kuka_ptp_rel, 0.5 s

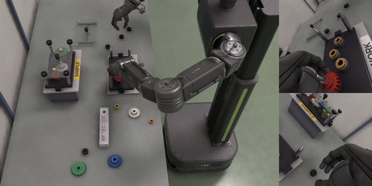R joints 121 54 -124 128 62 -57 74, 480 -165 152, 0 0 -100, 98 18 0, 20, tips 13 23 105, 20 55 105, 6 56 105, -8 34 55, -18 33 50. L joints 96 41 -115 107 83 -31 9, 501 66 51, 0 0 -100, -50 87 0, 37, tips 13 -13 105, 20 -62 105, 5 -63 105, -8 -36 47, -18 -35 42. Torso joints 712. Base. Camera 457 999 1173, -3 -60 -80, -100 5 0

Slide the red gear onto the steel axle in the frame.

R: GRIP(20.1)
L: PTP_REL {A1 0.65, A2 0.22, A3 0.39, A4 0.39, A5 0.71, A6 -0.66, A7 -0.18}
L: GRIP(41.1)
L: SET_thumb({thumb_x -0.6, thumb_y 13.2, thumb_z 1.4})
L: SET_index({index_x 0.9, index_y -9.1, index_z 1.1})
L: SET_middle({middle_x -0.1, middle_y -6.3, middle_z 1.2})
